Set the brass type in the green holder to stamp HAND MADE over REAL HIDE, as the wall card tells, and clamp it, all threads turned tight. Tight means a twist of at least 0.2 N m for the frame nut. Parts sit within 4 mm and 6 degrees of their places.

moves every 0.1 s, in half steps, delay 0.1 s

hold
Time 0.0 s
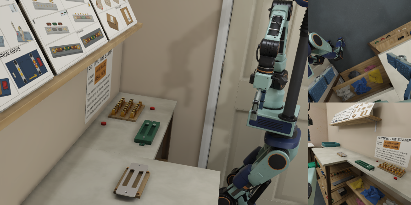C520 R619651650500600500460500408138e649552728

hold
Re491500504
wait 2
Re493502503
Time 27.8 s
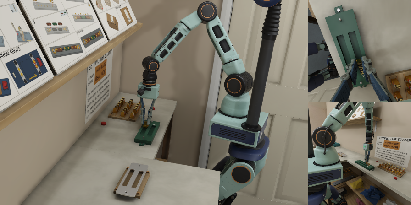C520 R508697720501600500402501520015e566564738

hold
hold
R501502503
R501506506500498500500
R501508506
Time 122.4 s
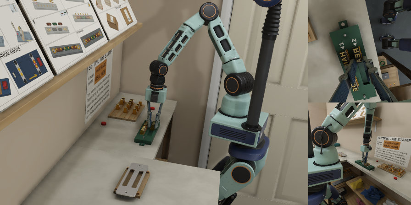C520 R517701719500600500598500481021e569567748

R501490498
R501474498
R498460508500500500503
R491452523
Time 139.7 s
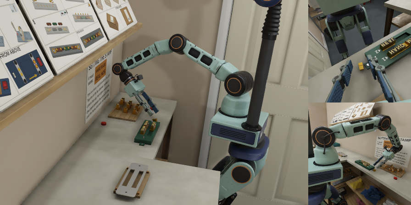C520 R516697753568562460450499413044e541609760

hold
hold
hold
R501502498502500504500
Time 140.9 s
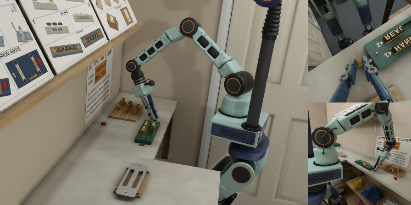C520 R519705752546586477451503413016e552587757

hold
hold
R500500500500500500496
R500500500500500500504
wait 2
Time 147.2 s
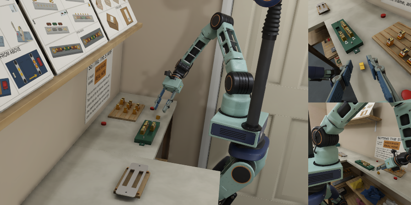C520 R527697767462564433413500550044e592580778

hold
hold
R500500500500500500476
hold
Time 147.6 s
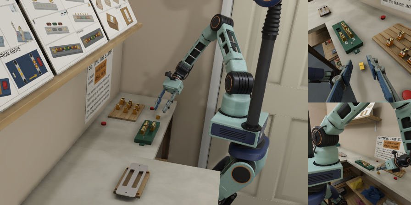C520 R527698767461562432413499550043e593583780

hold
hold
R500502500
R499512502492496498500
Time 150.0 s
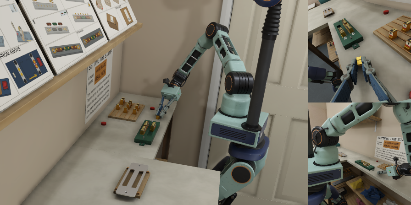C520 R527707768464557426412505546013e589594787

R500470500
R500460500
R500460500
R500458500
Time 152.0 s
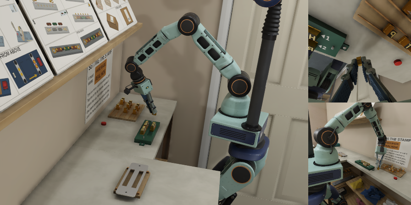C520 R516699757547585521444511582013e546577723

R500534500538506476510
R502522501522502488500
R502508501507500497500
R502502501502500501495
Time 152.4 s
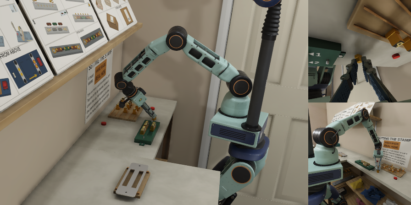C520 R516704757560571538447500585018e534592712

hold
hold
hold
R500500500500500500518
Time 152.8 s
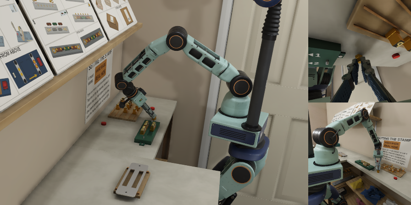C520 R516704757560571538447499585010e534592712

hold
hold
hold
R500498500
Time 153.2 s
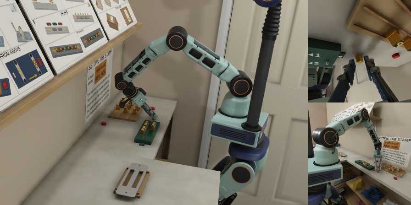C520 R516704757560571538447499585028e534592712

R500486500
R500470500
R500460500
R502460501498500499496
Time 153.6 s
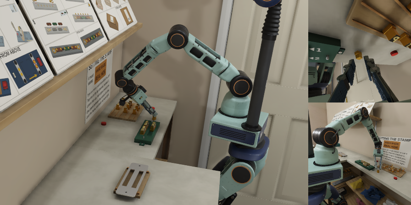C520 R516700757559571538447499585028e535590712

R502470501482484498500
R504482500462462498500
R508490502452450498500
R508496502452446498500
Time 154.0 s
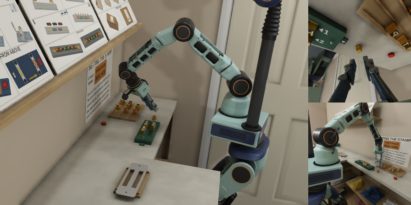C520 R517694757553577534432514572024e541582714

R507498504453446500500
R507498504455444501500
R508500502458442503500
R508500502461440506500
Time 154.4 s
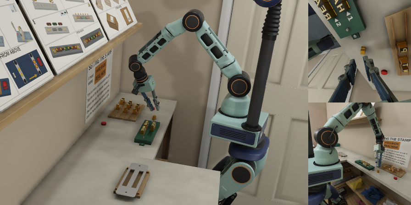C520 R519694758538589524408533523024e553570725

R508500502463440508500
R508500502465438507500
R507502504469436509500e549476542
R507504504471436513500
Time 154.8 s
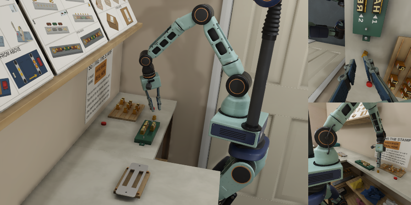C520 R520694759525596516407528477024e561565730

R507506504473434514500
R506506501474432515500
R504508500478434517500
R503512502482438517500
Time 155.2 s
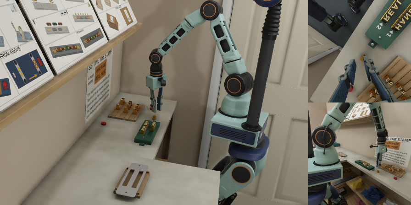C520 R521695759509600505428510431024e572561739

R502508501490458513500
R500504500
hold
hold
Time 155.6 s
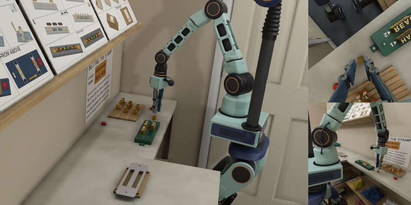C520 R522697759500600500447500415024e577561744

R498512499498498499500
R497522498498496499500
R496524500
R498522499
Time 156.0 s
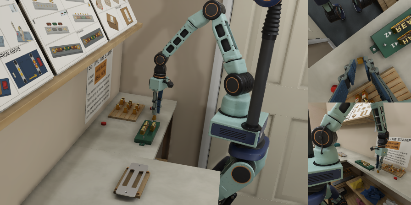C520 R521701759501600499448500414024e575563746

R500520500
R502520501
hold
R500504500
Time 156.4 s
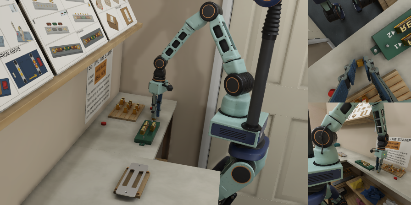C520 R521704759501600499448500414024e573564747

hold
R500500500500500500488
hold
hold
hold
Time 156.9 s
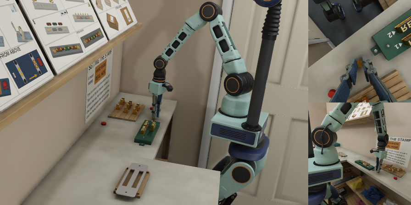C520 R521704759501600499448500414015e572565747

hold
R500500500500500500496
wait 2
R500486500
R500474500
R500466500
R500466500
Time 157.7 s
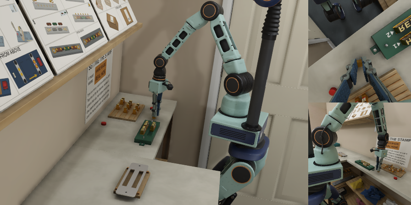C520 R521701759501600499448500414015e575562745

R500464500
R499464497
R498464485500510500500
R497466467500524500500
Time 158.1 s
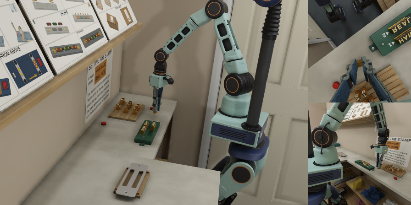C520 R521694759501600499448500414015e578560743

R494472438501542498500
R491480412501556498500
R490490402500566500500
R490496402500570500500
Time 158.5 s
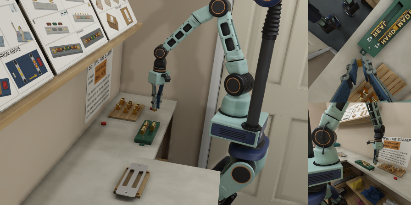C520 R519688744501600500422501438015e580555730

R490500405498570499500
R489502407498570499500e491500469
R490508405499568502500
R491516408499562502500
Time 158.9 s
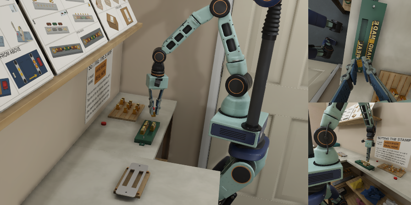C520 R517688723501600500401501486015e577555722

R493528428498548499500
R495536455498534499500
R498532480
R500524496499504502500
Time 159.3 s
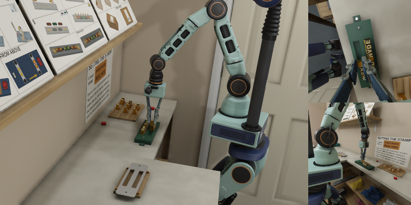C520 R515694709502600499402502518015e571558718

R500520500
R500516500
R500510500
hold
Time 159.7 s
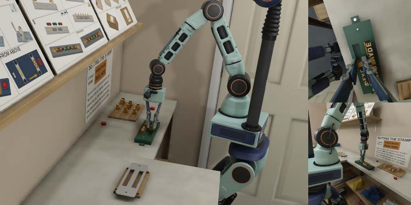C520 R515698709501600499402501519015e569559718

hold
hold
R501500503
R502502508
R503502511
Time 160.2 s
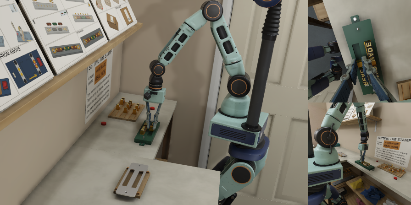C520 R516699710501600499402501518015e568559718

R503502511500502500500
R502502508
R500504504
R499504502
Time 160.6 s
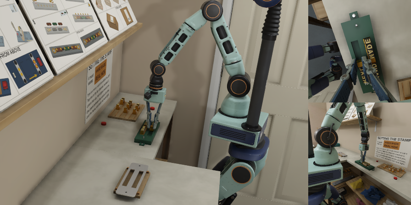C520 R516699712501600499402501519015e568559719

R500504500
R500504500
R500506500
R500508500
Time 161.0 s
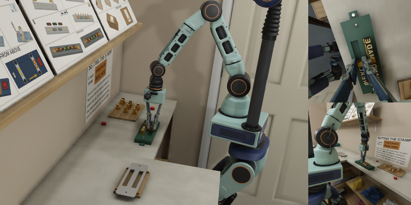C520 R516700712501600499402501519015e567560719

R500508500
R501508503
R501506506
R501504506
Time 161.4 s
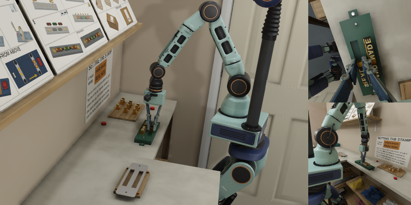C520 R516702712501600499402501519015e566560719

hold
hold
R500500500500500500500
hold
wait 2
